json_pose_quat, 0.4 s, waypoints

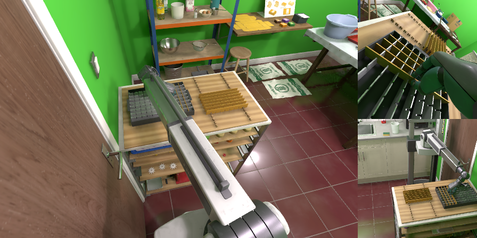R 811 85 943, 1 -1 -100, 5 -100 1, 0, tips 15 40 122, 24 55 121, 7 55 123, -8 29 64, -17 31 57. Base. Head -10 50. Camera 30 159 1673, 63 -11 -77, -17 -99 0
{"arm": {"position": [0.811, 0.085, 0.943], "rotation": [0.006, 1.000, 0.023, 0.005], "gripper": 0.000, "thumb": [0.015, 0.040, 0.122], "index": [0.024, 0.055, 0.121], "middle": [0.007, 0.055, 0.123], "ring": [-0.008, 0.029, 0.064], "little": [-0.017, 0.031, 0.057]}, "base": [0.000, 0.000, 0.000], "head": [-0.170, 0.878]}

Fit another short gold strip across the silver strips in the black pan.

{"arm": {"gripper": 0.007, "thumb": [0.015, 0.036, 0.122], "index": [0.024, 0.058, 0.122], "middle": [0.007, 0.059, 0.123], "ring": [-0.008, 0.029, 0.063], "little": [-0.017, 0.031, 0.058]}}
